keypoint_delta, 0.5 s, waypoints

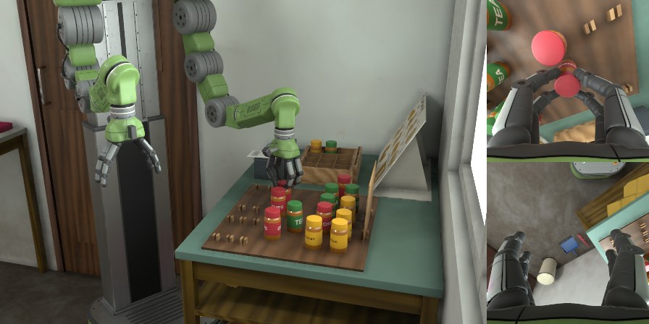R -302 481 1288, 0 100 0, 80 0 60, 126, tips 18 -74 147, 18 74 147, -18 74 147, -18 -74 147. L 112 615 1530, 0 100 0, -70 -1 72, 17, tips 19 16 146, 18 -18 146, -18 -18 146, -18 17 146. Base. Camera 1502, -1 33 94, 100 2 0

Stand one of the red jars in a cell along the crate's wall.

R500500500 L507447507512499489490499510t500487495i500519492m500519493r500482493 B500500500
